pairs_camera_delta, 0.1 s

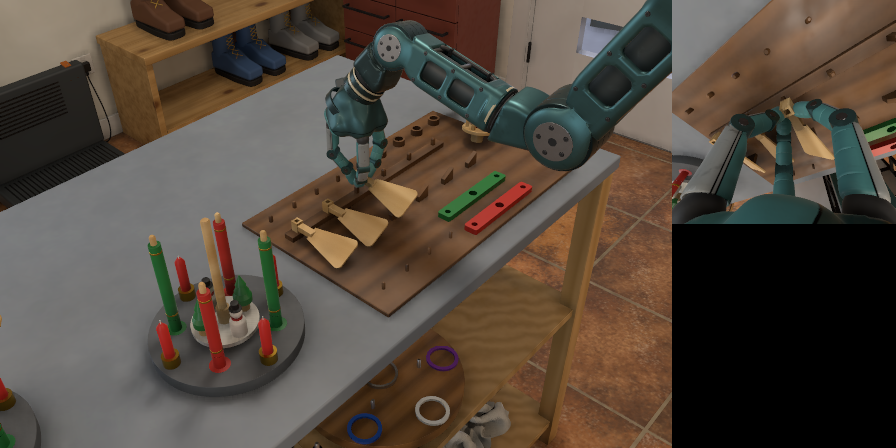R 36 -79 1154, 5 80 60, 95 14 -26, 5, tips 0 -6 153, 18 10 151, -5 3 153. Base. Camera 690, -5 -80 -60

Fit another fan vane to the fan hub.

position x=+30 y=-22 z=+7 rotation rx=-1.5 ry=+1.1 rz=+1.9 grip=+8 thumb thumb_x=+0 thumb_y=+21 thumb_z=-13 index index_x=-21 index_y=-12 index_z=-13 middle middle_x=+25 middle_y=-15 middle_z=-20 | base forward=+0 left=+0 turn_left=+0.0
